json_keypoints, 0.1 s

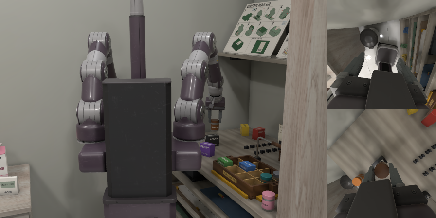R 482 -359 146, 33 -6 -94, -18 -98 0, 42. L 431 163 132, 0 0 -100, 0 -100 0, 94. Base. Camera -1270 -67 605, 97 -2 -22, -2 -100 -1
{"right": {"points": [442.6, -351.9, 258.8, 487.8, -329.0, 145.7, 476.6, -389.5, 145.7]}, "left": {"points": [430.9, 162.5, 252.4, 430.5, 105.5, 132.4, 430.5, 219.5, 132.4]}, "base": [0.0, 0.0, 0.000]}

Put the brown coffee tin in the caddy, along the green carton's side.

{"right": {"points": [380.0, -358.9, 269.7, 421.9, -335.1, 156.1, 414.9, -392.4, 156.2]}, "left": {"points": [430.8, 162.5, 252.5, 430.6, 105.5, 132.4, 430.6, 219.5, 132.5]}, "base": [-0.1, 0.1, 0.000]}
